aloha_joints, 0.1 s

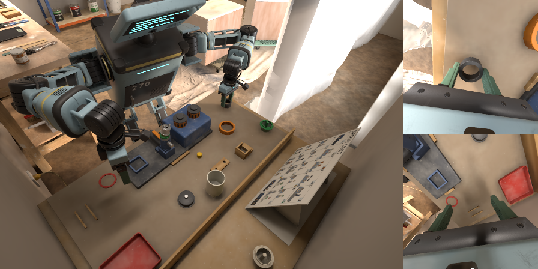R joints 146 42 -106 75 -71 99 131, 577 -317 234, 0 0 -100, 99 -17 0, 88. L joints 129 77 -103 138 89 -86 73, 345 316 51, 1 0 -100, 21 -98 0, 50. Torso joints 393. Base. Camera 1027 -373 835, -53 42 -74, 57 82 5
[2.247, 1.345, -1.797, 2.417, 1.562, -1.507, 1.277, 0.46, 2.557, 0.730, -1.852, 1.313, -1.235, 1.722, 2.294, 0.80, 0.393, 0.000, 0.000, 0.000]

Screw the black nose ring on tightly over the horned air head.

[2.289, 1.252, -1.735, 2.407, 1.654, -1.551, 1.437, 0.43, 2.556, 0.729, -1.852, 1.311, -1.235, 1.722, 2.293, 0.80, 0.393, 0.000, 0.000, 0.000]
